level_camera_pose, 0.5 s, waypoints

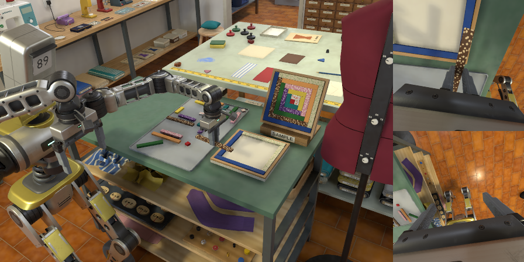R -343 558 739, 0 100 0, -57 0 -82, 110. L 5 831 1149, -1 100 -1, -63 -1 -78, 18. Base. Camera 927, -4 56 83, 100 8 0
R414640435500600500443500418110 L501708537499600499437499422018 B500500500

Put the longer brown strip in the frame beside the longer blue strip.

L520707534500600500444500417000
